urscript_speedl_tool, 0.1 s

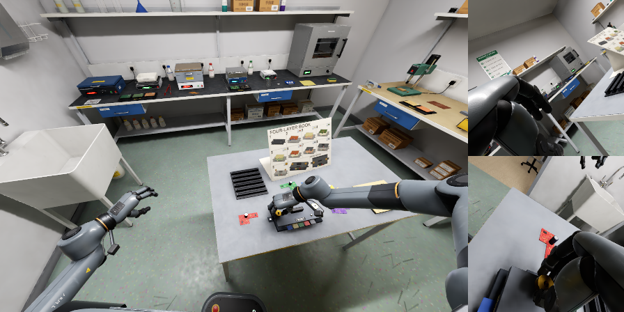R 206 691 326, 0 100 -1, -100 0 5, 17, tips 17 29 123, 25 63 124, 6 64 124, -14 43 56. L -342 579 323, 30 77 57, -35 64 -68, 46, tips 17 -15 123, 26 -78 125, 6 -78 125, -13 -40 67. Base. Head 3 45. Camera 751, 0 70 71, 100 0 0

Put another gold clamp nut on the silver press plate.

speedl(in_tool([0.000, 0.000, 0.000, 0.00, 0.00, 0.00]), a=5) # right
rq_move(248) # right
set_thumb([0.000, 0.000, 0.000]) # right
set_index([0.000, 0.000, 0.000]) # right
set_middle([0.000, 0.000, 0.000]) # right
set_ring([0.000, 0.000, 0.000]) # right
speedl(in_tool([0.000, 0.000, 0.000, 0.00, 0.00, 0.00]), a=5) # left
rq_move(132) # left
set_thumb([0.000, 0.000, 0.000]) # left
set_index([0.000, 0.000, 0.000]) # left
set_middle([0.000, 0.000, 0.000]) # left
set_ring([0.000, 0.000, 0.000]) # left
set_base([0.000, 0.000, 0.00])
set_head([0.00, 0.00])
